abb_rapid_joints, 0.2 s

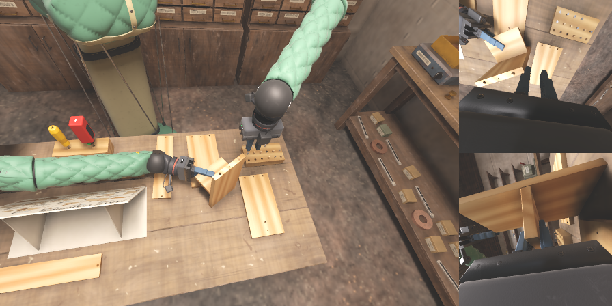R joints 45 36 -95 103 -72 -40 32, 686 47 117, 75 66 1, 2 0 -100, 16. L joints 88 44 -102 108 84 -77 40, 733 162 291, 0 0 -100, 43 91 0, 20. Torso joints 890. Base. Camera 950 -182 868, -35 39 -85, 58 80 13
T_ROB_R: MoveAbsJ [44.8,36.4,-94.9,103.0,-72.2,-40.1,32.3], vmax, fine, tool0;
T_ROB_R: g_MoveTo 15.5;
T_ROB_L: MoveAbsJ [87.9,43.6,-102.1,108.2,83.9,-77.3,40.3], vmax, fine, tool0;
T_ROB_L: g_MoveTo 20.0;
Set_torso [889.8];
Set_base [0.0,0.0,0.0];

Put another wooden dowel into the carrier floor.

T_ROB_R: MoveAbsJ [45.0,36.5,-94.8,103.5,-70.9,-40.0,31.7], vmax, fine, tool0;
T_ROB_R: g_MoveTo 0.0;
T_ROB_L: MoveAbsJ [86.7,47.8,-105.1,107.8,82.0,-73.7,36.3], vmax, fine, tool0;
Set_torso [885.6];
